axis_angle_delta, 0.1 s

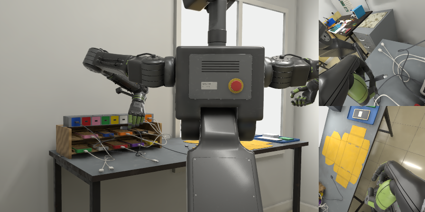R 471 -420 266, -3 91 -42, 55 -33 -77, 8, tips 17 30 107, 18 64 108, 6 44 74, -10 40 66, -21 39 59. L 326 347 127, -3 18 -98, 99 13 0, 0, tips 18 -36 107, 19 -50 108, 7 -46 62, -10 -43 56, -22 -42 51. Base. Camera -1056 143 303, 100 5 -5, 5 -100 1

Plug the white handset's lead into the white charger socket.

right position: 0.0 0.0 -0.1; gripper: 0.9; thumb: 0.0 0.0 0.0; index: 0.0 0.0 0.0; middle: 0.0 0.0 0.0; ring: 0.0 0.0 0.0; little: 0.0 0.0 0.0
left position: -2.2 -0.3 -1.0; rotation: 0.00 0.00 1.00 14.4; gripper: 0.0; thumb: 0.1 -1.1 -0.6; index: 0.3 1.1 -0.8; middle: 0.0 0.0 0.0; ring: 0.0 0.0 0.0; little: 0.1 0.0 0.0
